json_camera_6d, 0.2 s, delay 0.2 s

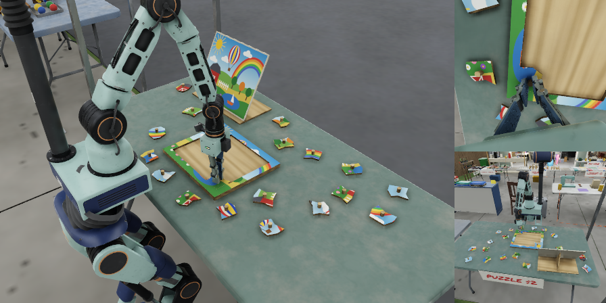R -34 86 1530, 4 80 59, 50 -53 68, 12. Base. Camera 1019, -3 -80 -59
{"arm": {"position": [-0.034, 0.086, 1.530], "rotation": [-0.863, -0.275, 0.424, 0.504, -0.526, 0.685], "gripper": 0.012}, "base": [0.000, 0.000, 0.000]}

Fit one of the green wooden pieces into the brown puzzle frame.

{"arm": {"position": [-0.033, 0.085, 1.530], "rotation": [-0.863, -0.275, 0.425, 0.505, -0.526, 0.684], "gripper": 0.034}, "base": [0.000, 0.000, 0.000]}
